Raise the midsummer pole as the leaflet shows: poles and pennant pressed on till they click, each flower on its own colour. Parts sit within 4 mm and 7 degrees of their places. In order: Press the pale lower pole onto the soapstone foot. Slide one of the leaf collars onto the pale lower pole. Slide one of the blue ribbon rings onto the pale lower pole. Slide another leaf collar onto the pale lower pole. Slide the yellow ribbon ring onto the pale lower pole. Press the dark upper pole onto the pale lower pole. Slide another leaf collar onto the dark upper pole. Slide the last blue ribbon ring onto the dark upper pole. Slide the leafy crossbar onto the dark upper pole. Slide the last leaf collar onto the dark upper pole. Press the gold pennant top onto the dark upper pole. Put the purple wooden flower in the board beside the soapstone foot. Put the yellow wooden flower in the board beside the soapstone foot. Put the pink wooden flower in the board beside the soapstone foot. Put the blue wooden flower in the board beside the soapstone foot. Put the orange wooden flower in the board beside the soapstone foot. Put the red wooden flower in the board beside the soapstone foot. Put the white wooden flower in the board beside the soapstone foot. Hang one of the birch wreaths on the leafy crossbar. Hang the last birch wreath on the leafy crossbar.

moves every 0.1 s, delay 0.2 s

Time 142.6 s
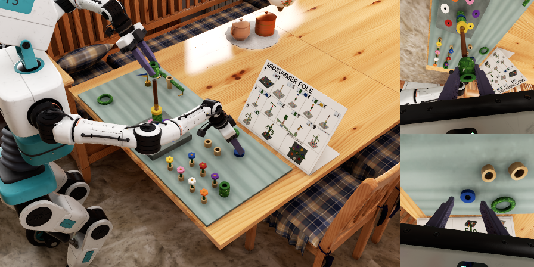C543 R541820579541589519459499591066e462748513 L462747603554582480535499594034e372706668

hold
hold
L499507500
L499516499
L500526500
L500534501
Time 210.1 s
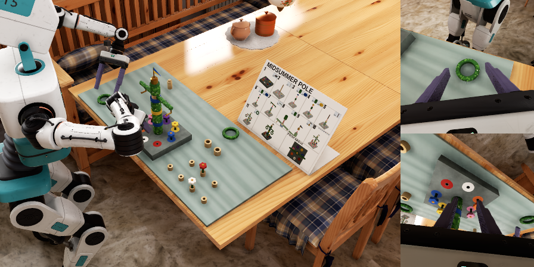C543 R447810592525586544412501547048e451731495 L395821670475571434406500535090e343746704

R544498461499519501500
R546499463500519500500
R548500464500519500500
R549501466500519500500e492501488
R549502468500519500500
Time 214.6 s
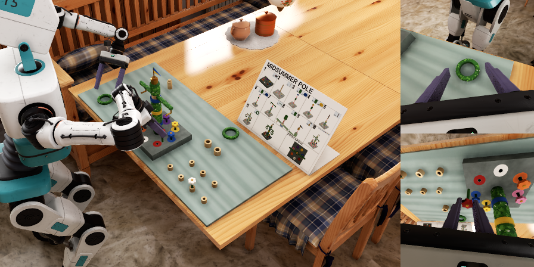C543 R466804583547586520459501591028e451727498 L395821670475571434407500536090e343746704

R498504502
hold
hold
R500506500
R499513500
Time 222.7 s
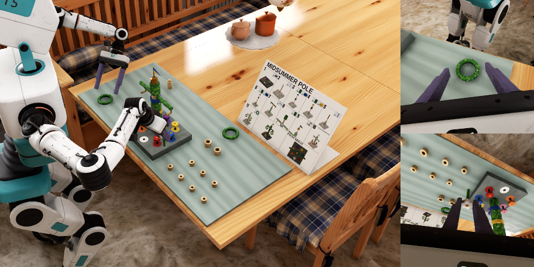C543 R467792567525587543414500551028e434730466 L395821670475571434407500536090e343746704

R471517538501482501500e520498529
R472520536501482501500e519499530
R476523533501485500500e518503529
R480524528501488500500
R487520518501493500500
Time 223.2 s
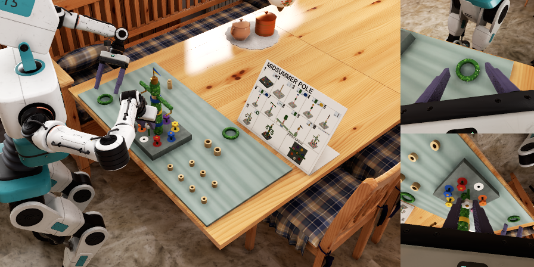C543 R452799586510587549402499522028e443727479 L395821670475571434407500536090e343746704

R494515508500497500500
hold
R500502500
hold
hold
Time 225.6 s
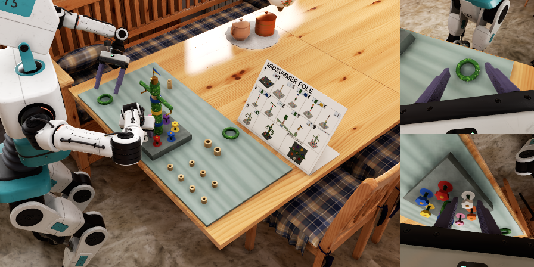C543 R446819594504587550400499510048e450736489 L395821670475571434407500535090e343746704

R500493495
R500485489e493490485
R503479482e489488479
R509478478500500500504
R521481479501502500500
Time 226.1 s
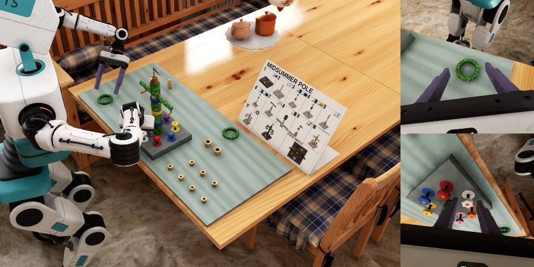C543 R446816592504586550400499510048e448734486 L395821670475571434407500535090e343746704

R532487481501504499518
R544493485502508499500
R553497490503512498514
R558500494504515497500e500502500
R558502498504515497511e504501506
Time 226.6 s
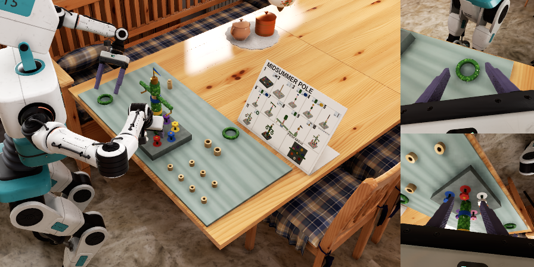C543 R460807581509585552401500516066e442733474 L395821670475571434406500535090e343746704

R558504502504515497500e508502512
R558506505504516497500e511503517
R558507508505516497500e513504522
R557507511505515497500
R555509515504515497500
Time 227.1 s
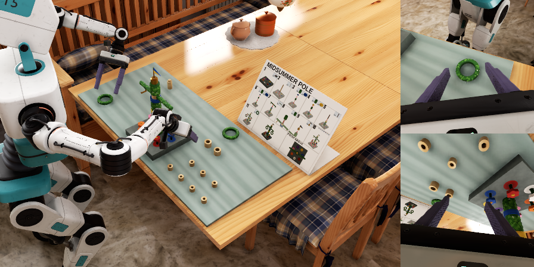C543 R491808581527581553410502543091e445735479 L395821670475571434407500535090e343746704

R553511519504515496500
R549513525505515496500
R545514530505515496500e513514547
R536516534504513497500e511514552
R526516535503510498500
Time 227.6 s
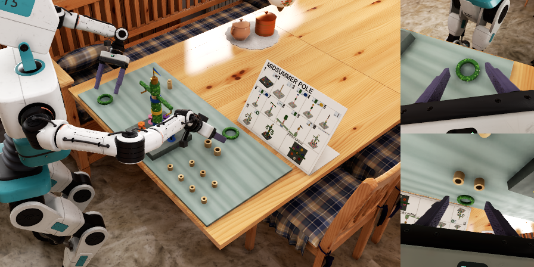C543 R521814590545575549425501566091e452740496 L395821670475571434407500536090e343746704

R514513528502507498500
R506508519
R502503510
R501501504
hold
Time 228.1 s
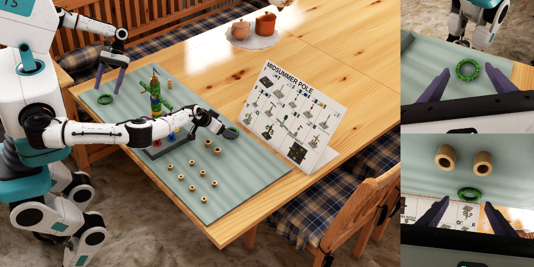C543 R533821606555571545437500578091e455747518 L395821670475571434407500536090e343746704

hold
R503506504
R507512507
R508516509
R508514508500500500470
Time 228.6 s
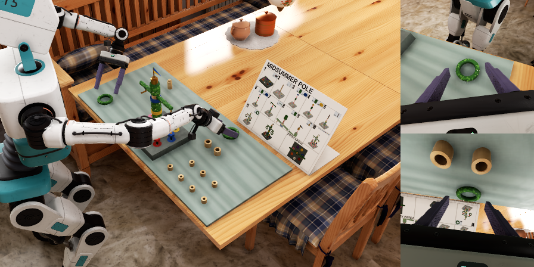C543 R534822607555570545437500577091e455748520 L395821670475571434407500535090e343746704

R506510506
R504505503
R502502501
hold
hold
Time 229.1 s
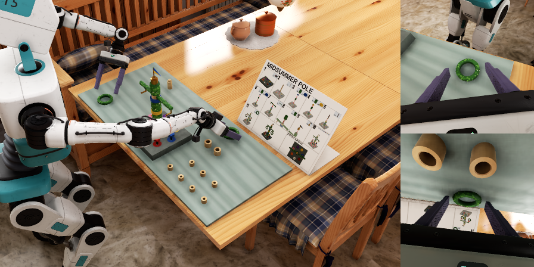C543 R537828610555571545437500577079e453755527 L395821670475571434407500535090e343746704

hold
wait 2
R500492500
R499482499500500499500
R497467496498497497500e504475486
R494457492495493494500
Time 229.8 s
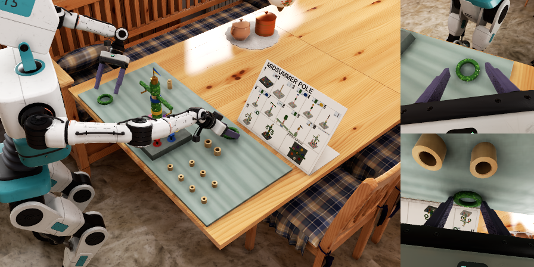C543 R537826610555571545437500577070e454753526 L395821670475571434406500535090e343746704

R490453489492487490500
R488456487490483487500
R486460485489481485500e496471466
R484463485489481484500
R483465484489481484500
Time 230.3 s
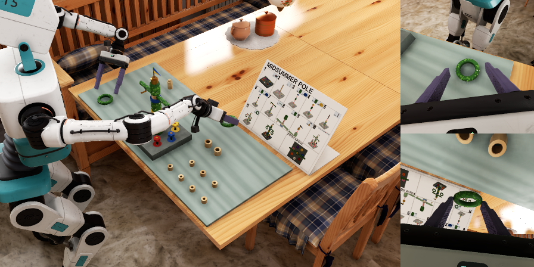C543 R533806606558567547426518565070e455739514 L395821670475571434406500535090e343746704

R482466483488480484500
R480467482488480484500
R478469481488480484500e485479468
R476471481488480483500e482480467
R475472480489481484500e481489464
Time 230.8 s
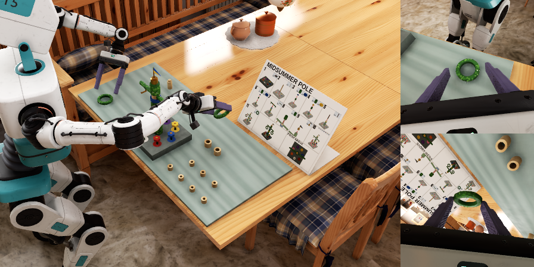C543 R524786597559560555420553528070e450727495 L395821670475571434406500535090e343746704

R473474480488481484500e481497464
R472475480488480484500e480503464
R471478480488480484500e478507463
R469480479488480484500e477508466
R467483479489480484500e475507468
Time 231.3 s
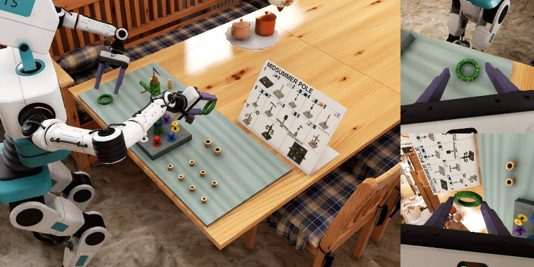C543 R510772585555555563438577487070e440722476 L395821670475571434406500535090e343746704

R465487480489480484500
R463492481488480484500
R461497482488480483500
R460504486488480484500
R461511490488481484500
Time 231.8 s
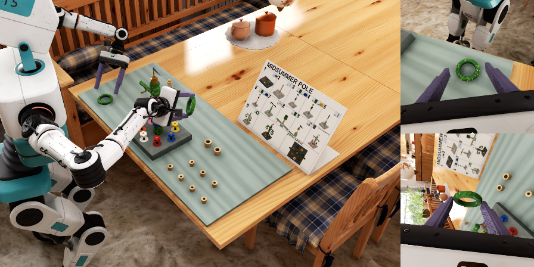C543 R491763574547553571475585453070e427728459 L395821670475571434406500535090e343746704

R464520496488481484500
R467527502489480484500
R474532509489480485500
R481535515489482485500
R490535521490485487500
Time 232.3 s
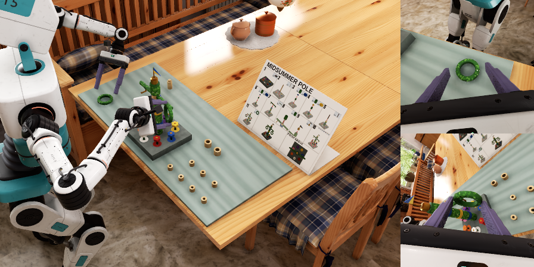C543 R471771570538555574522573435070e417738450 L395821670475571434406500535090e343746704

R496531524493488491500e527491521
R500522520496493495500e523495519
R503512514499497497500e515498513
R502504507e507499506
R501501502500500500500e502501501
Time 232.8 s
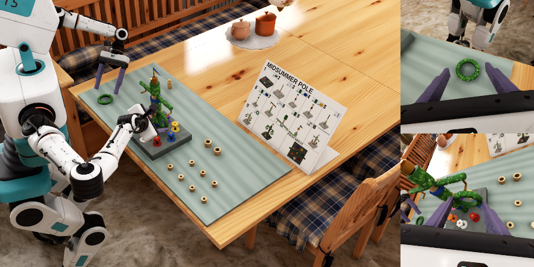C543 R466788580530560574552555434070e428735458 L395821670475571434407500535090e343746704

hold
hold
R504500503
R508501507
R510501509
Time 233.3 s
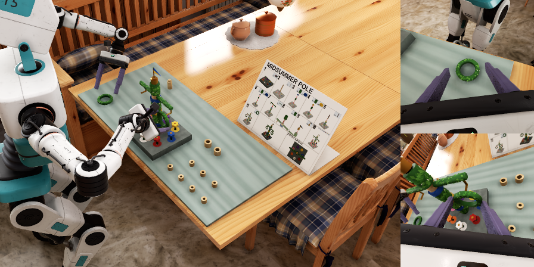C543 R467789582530559574553554435070e429735460 L395821670475571434406500535090e343746704

R511501509
R509501507
R506501504
R503503502
R501505500
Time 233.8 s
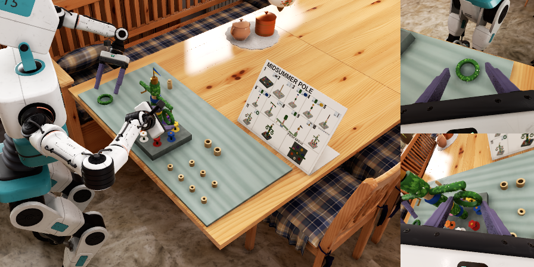C543 R471790586530560574553554435070e434734464 L395821670475571434407500535090e343746704

R500504500
R500502500
hold
hold
R500500500500500500521 L498506496
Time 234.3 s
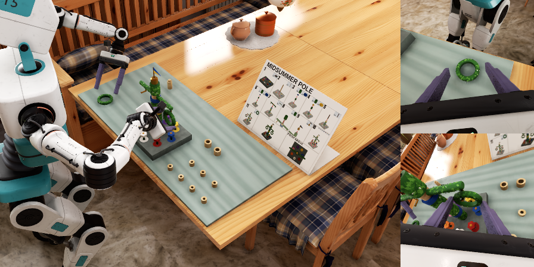C543 R472791587531559574553554435070e435734465 L395821670475571434407500535090e343746704

L497513491
L496515488
L496514488500500500471
L497510492
L498506496
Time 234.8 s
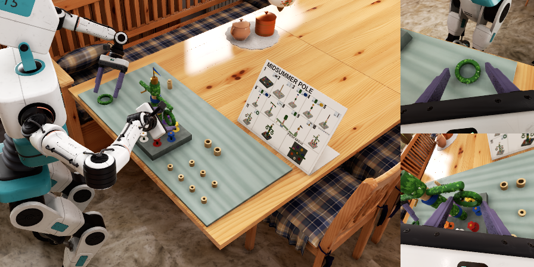C543 R472791587530559574553554435074e435734465 L394826666475571434407500536090e343748704

hold
hold
hold
hold
hold
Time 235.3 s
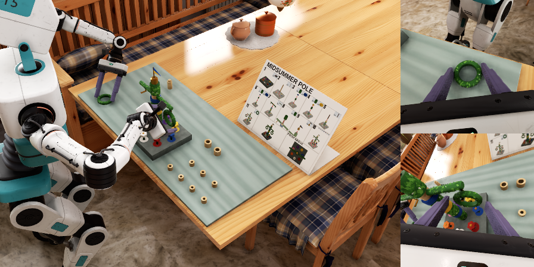C543 R472791587531559574553554435091e435734465 L393829664475571434407500536071e342749704

hold
R498497493 L501495499
R498492485 L503490497501500499500
R501484473 L510486488504501495500
R505477465 L517486480508501491500
R510471463 L524488473513501486500
R515467465 L528490469517502481500
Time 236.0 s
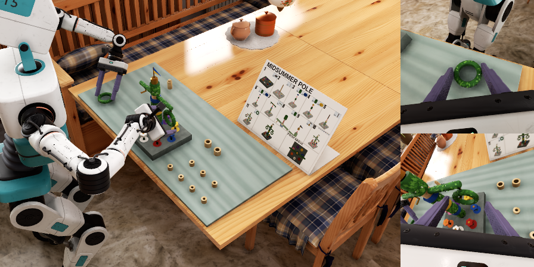C543 R472788580531559574553554435091e429735459 L395825662477573436407502536071e341747704

R517465472 L529491467519502479500e503481499
R517467479 L528490466519502479500e512479497
R514476488 L528489466519502479500e520480495
R510486494 L527488467519502479500e529480491
R505493498 L527485468519502479500
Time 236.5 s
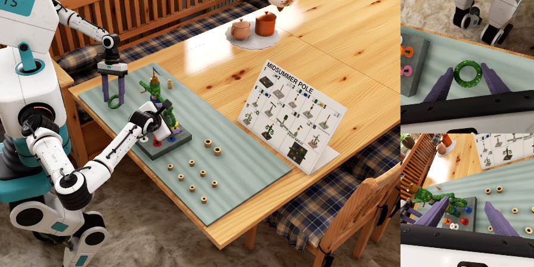C543 R480770563530559575553554435091e418738451 L410819646503593464412520543071e343738704

L527483468519502479500
L527481468519502478500
L527478469519501478500
L528473470519501478500
L527469473519502479500
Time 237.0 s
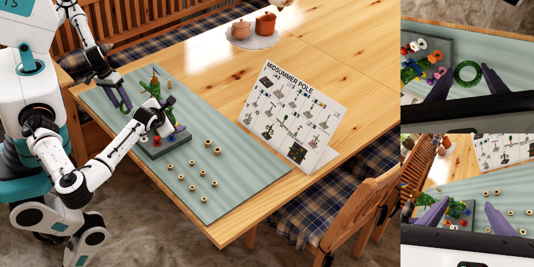C543 R482766562530559574553554435091e419738451 L425810627540592498425534557071e366727694

L524467480516502482500e536479448
L520467488513501485500e521480461
L514474496508501491500e507485480
L509483502504501496500e498490495
L504491503
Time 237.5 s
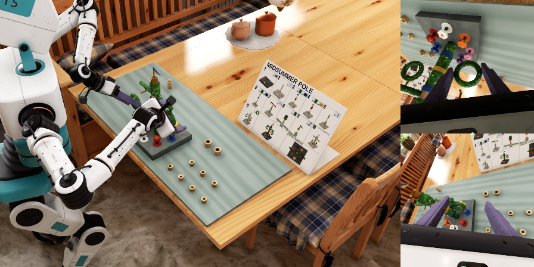C543 R482766562531559574553554435091e419738451 L438794614569569522440538570071e390716668

L501497501500500499500
hold
hold
L503502504
L507502507
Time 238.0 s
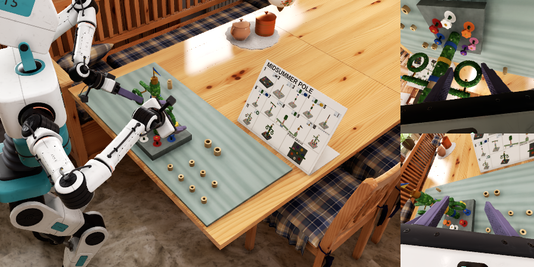C543 R482766562530559574553554435091e419738451 L440789615572565524442538572071e390713667

L510501509
L511501509
L509501508
L506502505
L502504502
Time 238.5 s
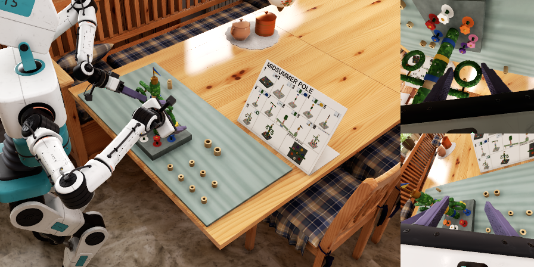C543 R482766562531559574553554435091e419738451 L444790618572565524442538572071e388715670

L500506500
L500504500
hold
hold
L500500500500500501520
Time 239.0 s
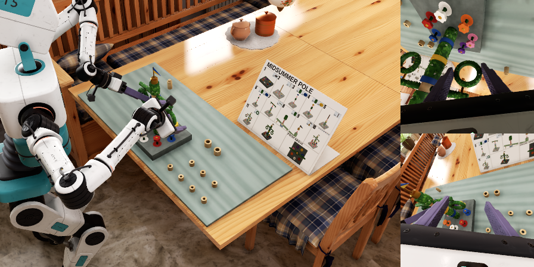C543 R482766562531559574553554435091e419738451 L446791620572565524442538572071e388716671

hold
hold
hold
hold
hold
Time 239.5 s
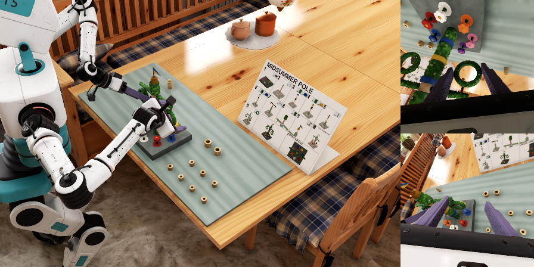C543 R482766562531559574553554435091e419738451 L446791620572566524442537572071e388716671

hold
hold
hold
hold
hold
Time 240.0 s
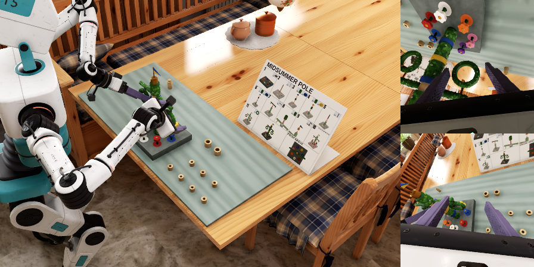C543 R482766562531559574553554435091e419738451 L446791620572566524442537572091e388716672

hold
hold
hold
hold
hold
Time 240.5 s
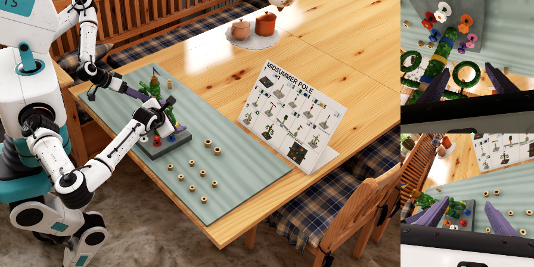C543 R482766562531559574553554435091e419738451 L446791620572566524442537572091e388716672

hold
hold
hold
L494496500e497494499
L486490500501501502500
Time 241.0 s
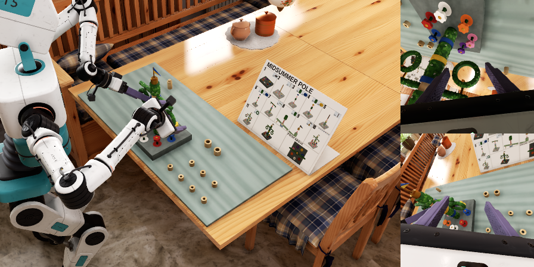C543 R482766562531559574553554435091e419738451 L446791620572566524442537572091e388716672

L477482503502503506500
L470477509503504510500
L470477517503505511500
L473481524503506512500
L478489532503506513500e456496531
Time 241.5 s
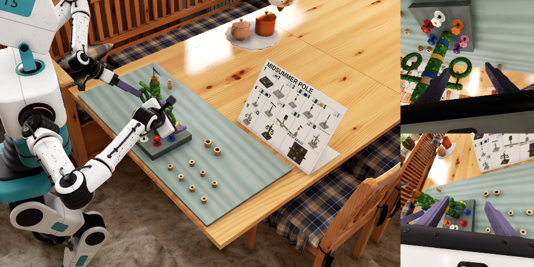C543 R482766562530559575553554435091e419738451 L433782624565573523442527577091e376708678

L483496537503506513500
L488506541504506513500
L492515544504506513500
L497525543504506513500
L502531540504505511500
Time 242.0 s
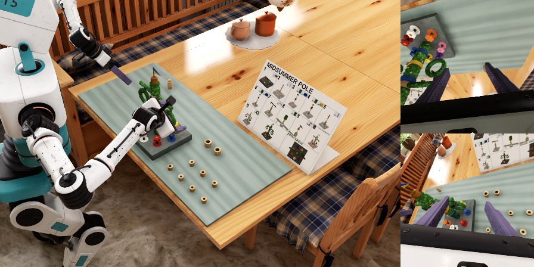C543 R482766562530559575553554435091e419738451 L425781642550584521447511584091e358710692

R501500500 L508532534503503507500e493517509
L512529528e496514506
L513521519e499510504
L510512511
L506504505
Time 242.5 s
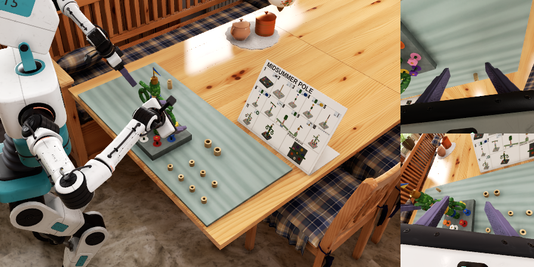C543 R482766562530559574553554435091e419738451 L428797661539589522451500587091e350721699

hold
hold
hold
hold
hold
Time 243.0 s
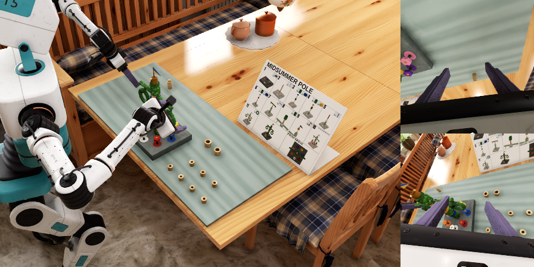C543 R482766562531559574553554435091e419738451 L430799663540589522451500587091e351723699

hold
hold
hold
hold
hold
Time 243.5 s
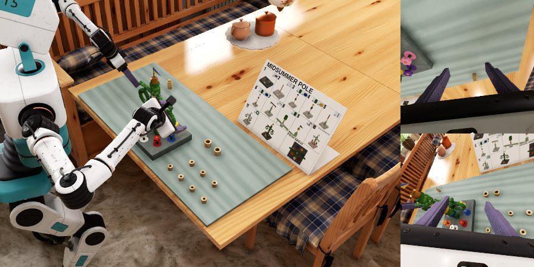C543 R482766562531559574553554435091e419738451 L430799663540589522451500587091e351723699

done
